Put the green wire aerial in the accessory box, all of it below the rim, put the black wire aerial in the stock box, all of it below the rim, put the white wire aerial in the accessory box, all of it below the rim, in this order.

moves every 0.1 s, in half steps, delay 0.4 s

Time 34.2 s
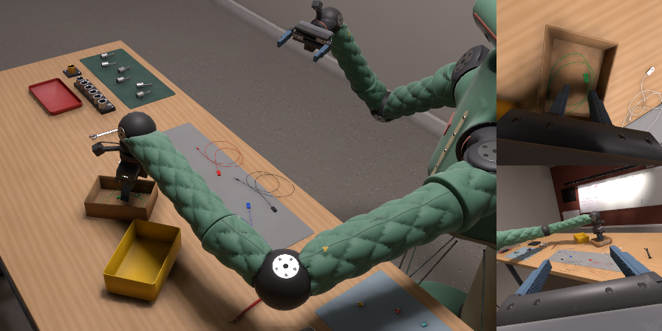C538 R542692629449507415414490551110e640786710 L430746530477597509516495599036e528714433

L504474499497506518500
L503486500
L502492499501500504500
L502496499
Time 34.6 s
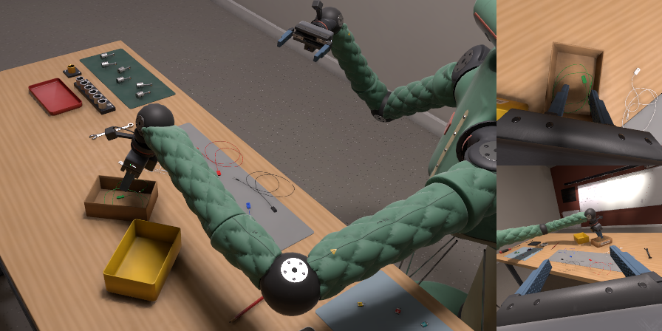C538 R542692629449507415414490551110e641786710 L431737529458590508521502598039e531711427

hold
hold
hold
L499512498500500503483
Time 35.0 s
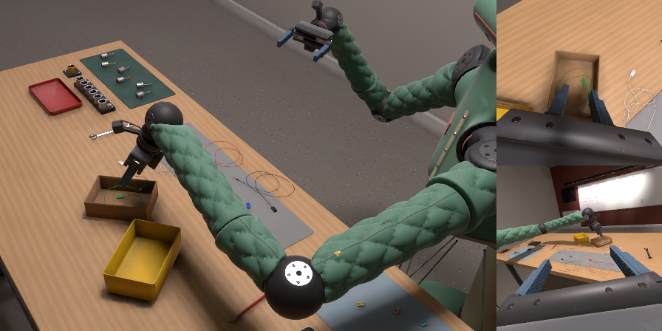C538 R542692629449507415414490551110e641786710 L431734529451587508523505597039e532710425

L496526495499500508469
L494536492501500510500
L495528491501500510500
L498516494
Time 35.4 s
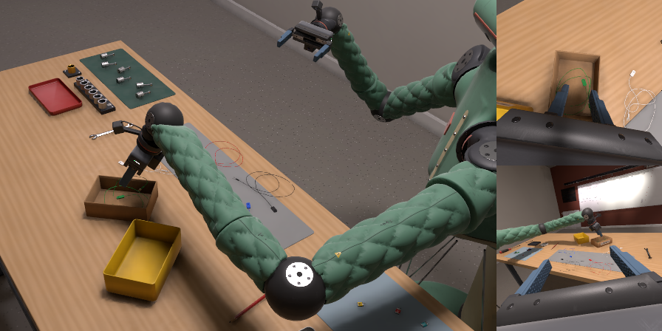C538 R542692629449507415414490551110e641786710 L431734529450586508523504597039e532710424

hold
hold
L503496500500500500495
hold
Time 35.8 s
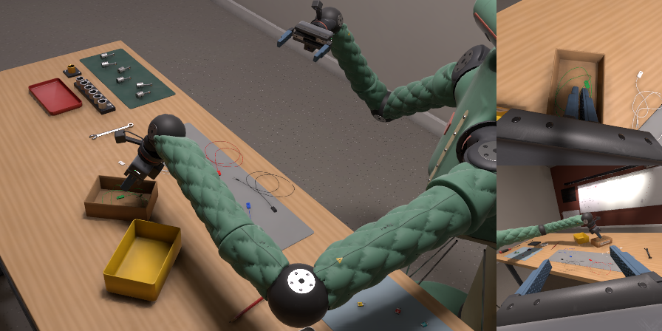C538 R541692629449507415414490551110e641786710 L430740527445583508523506597006e534714422

hold
hold
hold
hold
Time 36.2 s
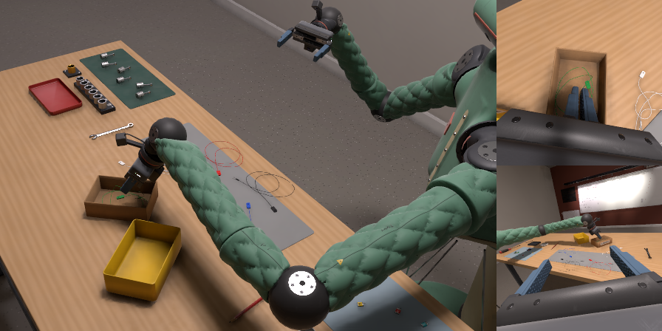C538 R542692629449507415414490551110e641786710 L430742527445583508523506597006e534714422

L501496502500500500536
hold
hold
hold
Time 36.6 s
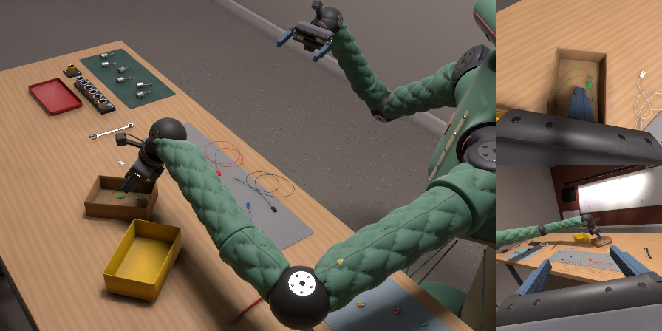C538 R542692629449507415414490551110e641786710 L430742527445583508523506597000e534714422

hold
hold
hold
hold
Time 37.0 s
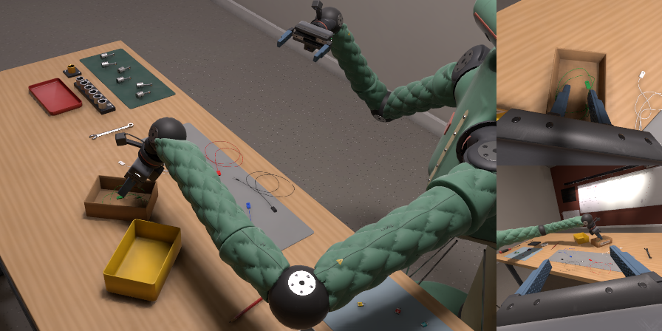C538 R542692629449507415414490551110e641786710 L429741527445583508523506597036e534714422

L502490499507500496500
L499482498515500490495
L497474497524500485500
L496470498530500483496
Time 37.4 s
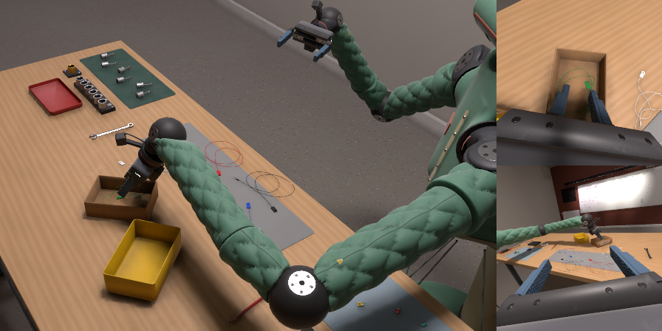C538 R542692629449507415414490551110e641786710 L429741527445583508523506597036e534714422

L495466497533502480500
L495466497533502480497
L496468498533502480500
L497470500531500481500
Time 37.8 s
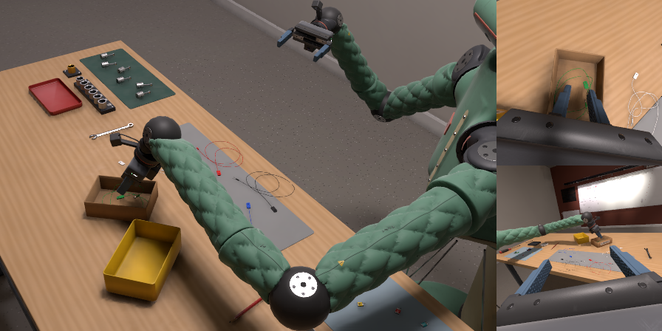C538 R542692629449507415414490551110e641786710 L429739527450585516523495597031e535714421

L497474500526500484500
L499478498521500488500
L500486500512502492500
hold
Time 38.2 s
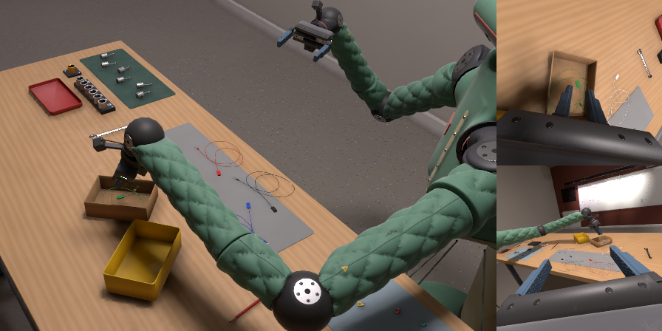C538 R542692629449507415414490551110e641786710 L428733527462585537521470593025e536716420

hold
hold
hold
hold
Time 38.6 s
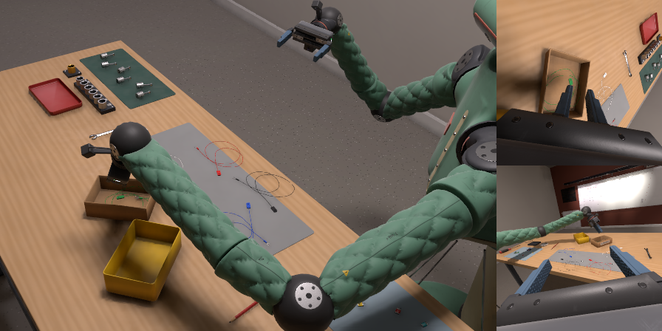C538 R541692629449507415414490551110e641786710 L427729526470582549518454587025e536717420

L504498502
hold
L503496503
hold
